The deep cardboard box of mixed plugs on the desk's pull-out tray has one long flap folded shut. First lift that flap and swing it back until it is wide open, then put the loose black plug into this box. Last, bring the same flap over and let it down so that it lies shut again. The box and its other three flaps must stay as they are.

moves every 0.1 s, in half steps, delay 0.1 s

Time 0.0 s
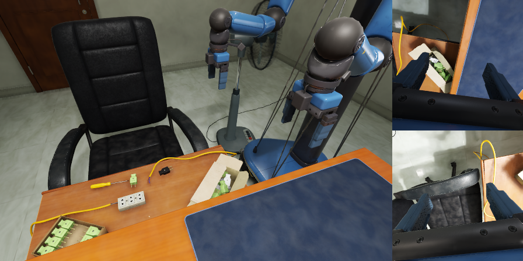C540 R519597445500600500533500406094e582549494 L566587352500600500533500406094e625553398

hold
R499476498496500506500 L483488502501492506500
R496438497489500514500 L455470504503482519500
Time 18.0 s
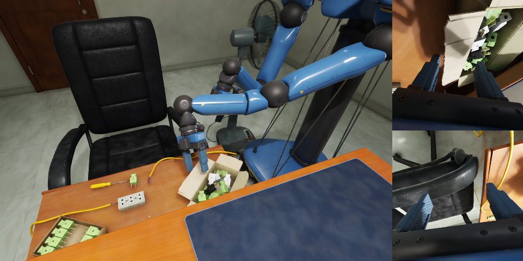C540 R517639443468591475535487407094e586634497 L499642365519579441575450457060e567590408

hold
L504492498
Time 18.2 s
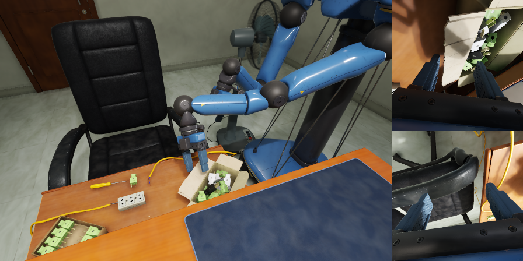C540 R517639443468591475535487407094e586634497 L499642365519578441575450458060e567590408

L507482496
L511472495
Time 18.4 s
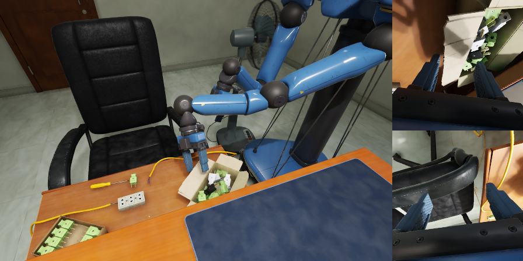C540 R517639443468591475535487407094e586634497 L499641365519579441575450457060e567591408

L516462492501500502500
L526460485502500504500
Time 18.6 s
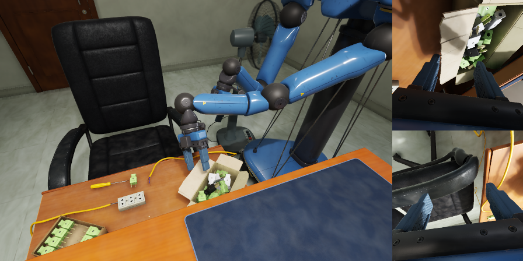C540 R517639443468591475535487407094e586634497 L500638365519579441575450457060e568593408

L539460479502500504500
L546472475502500504500
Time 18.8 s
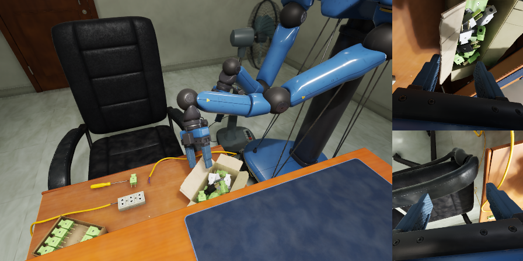C540 R517639443468591475535487407094e586634497 L502634363517579442576452457060e571597407

L548488472502498504500
L548506472502498504500
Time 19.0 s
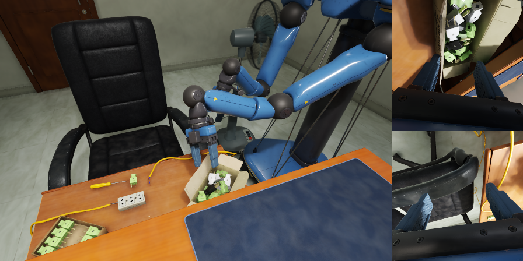C540 R517639443468591475535487407094e586634497 L507631361516580442577453456060e575603405

L546518475502500504500
L539526479502500504500
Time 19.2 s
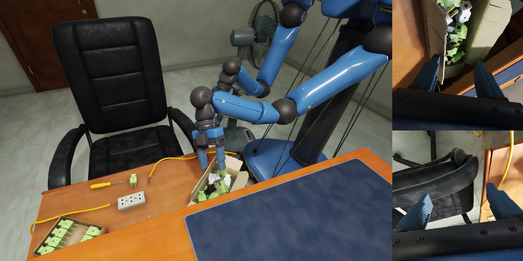C540 R517639443468591475535487407094e586634497 L513631357515581443578455456060e579608404

L530528483502500504500
L519526488
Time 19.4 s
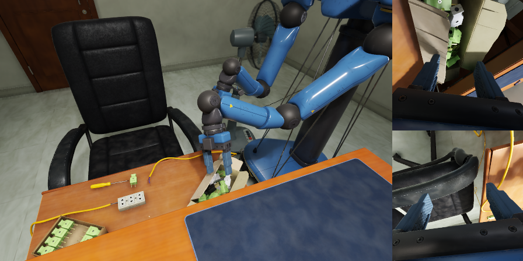C540 R517639443468591475535487407094e586634497 L517634355513582444578457456060e583612403

L513522494501500502500
L505516497
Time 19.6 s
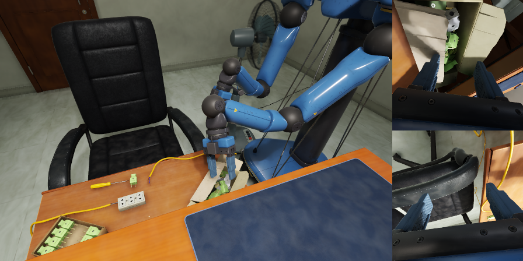C540 R517639443468591475535487407094e586634497 L519637353513582444579458455060e586615402

L504514498
hold
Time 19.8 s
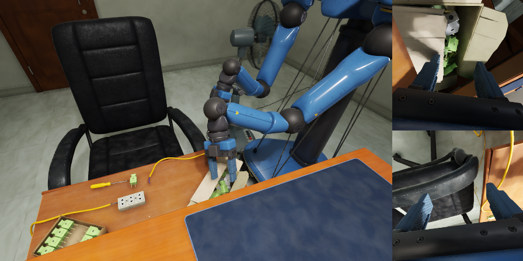C540 R517639443468591475535487407094e586634497 L520639353512582445579458455060e587616402

hold
L500500500
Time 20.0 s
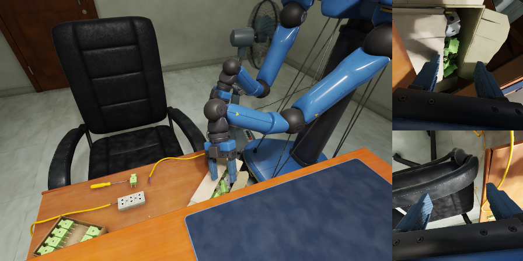C540 R517639443468591475535487407094e586634497 L520640353512582445579458455060e587616402

hold
L500496500498500501534
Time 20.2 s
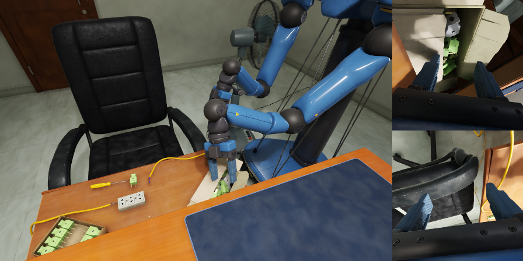C540 R517639443468591475535487407094e586634497 L520640353512582445579458455060e587616402

L496478504495500509500
L491456509494500519500
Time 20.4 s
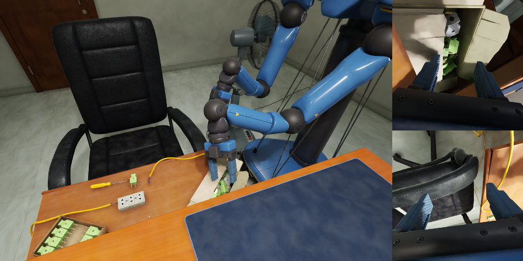C540 R517639443468591475535487407094e586634497 L520640353512582444579458456060e587616402

L490444512492500524500
L490442512492500524500
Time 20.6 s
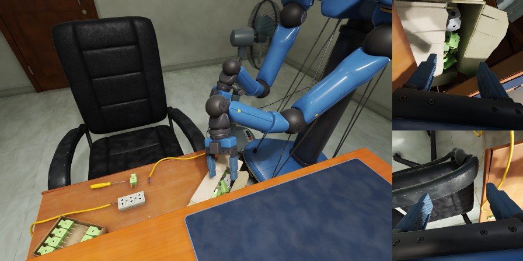C540 R517639443468591475535487407094e586634497 L519633354504581442583464457084e589618404

L489446510491500522500
L491452509492498520500
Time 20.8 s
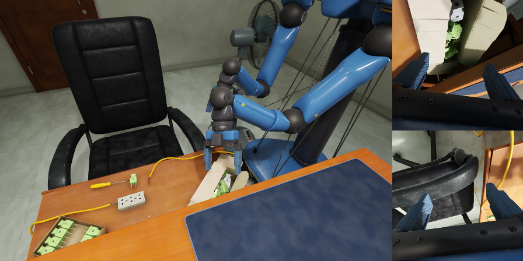C540 R517639443468591475535487407094e586634497 L518629355499580440585469457094e589618404

L494470505495498512500
L496488502497500504500
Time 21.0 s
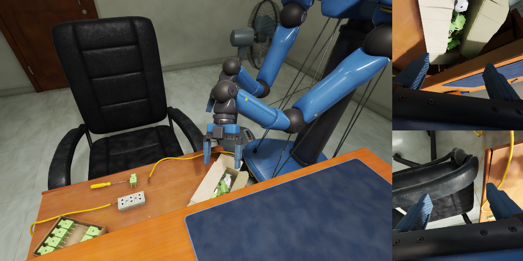C540 R517639443468591475535487407094e586634497 L517623356493578437588475459094e589618405

L500498500
hold
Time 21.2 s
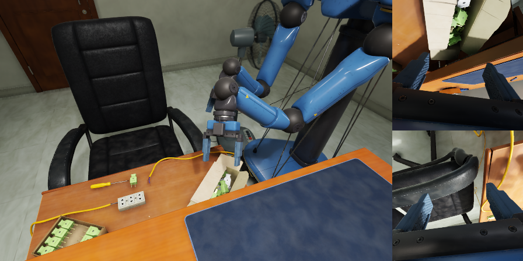C540 R517639443468591475535487407094e586634497 L517622357492577436588476459094e589618406

hold
hold
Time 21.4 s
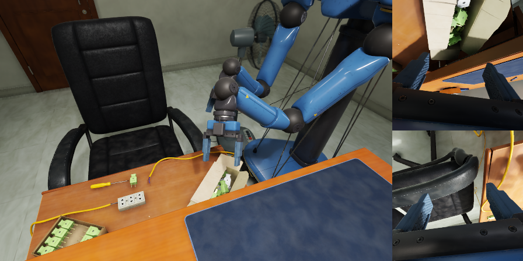C540 R517639443468591475535487407094e586634497 L517622357492577436588476459094e589618406

hold
hold
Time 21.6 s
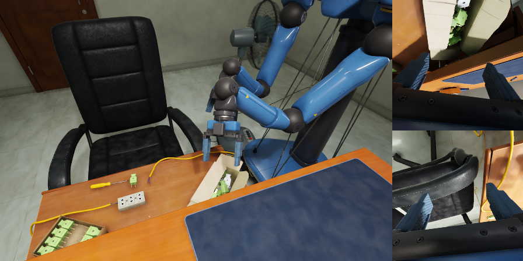C540 R517639443468591475535487407094e586634497 L517622357492577436588476459094e589618406

hold
hold
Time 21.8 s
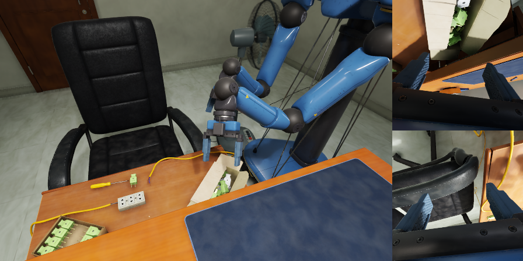C540 R517639443468591475535487407094e586634497 L517622357492577436588476459094e589618406

hold
hold
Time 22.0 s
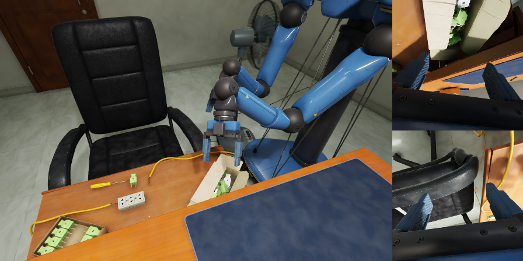C540 R517639443468591475535487407094e586634497 L517622357492577436588476459094e589618406

done
